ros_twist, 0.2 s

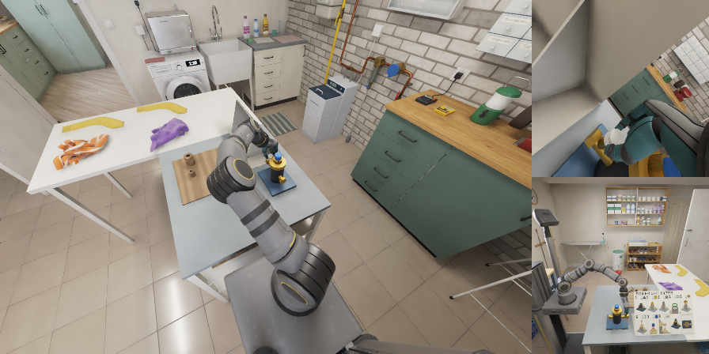R 559 -167 111, -3 1 -100, 12 -99 -1, 14, tips 12 20 104, 13 56 106, 5 37 58. Base. Head -26 50. Camera 9 125 694, 58 -28 -77, -44 -90 0

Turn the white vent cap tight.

twist: {linear: {x: -0.002, y: 0.002, z: -0.007}, angular: {x: 0.08, y: 0.02, z: 1.93}}
gripper: {position: 0.019}
thumb: {thumb_x: -0.002, thumb_y: -0.014, thumb_z: 0.000}
index: {index_x: -0.001, index_y: 0.012, index_z: -0.002}
middle: {middle_x: 0.000, middle_y: 0.000, middle_z: 0.000}
cmd_vel: {linear: {x: 0.000, y: 0.000}, angular: {z: 0.00}}
head: {pan: 0.00, tilt: 0.00}
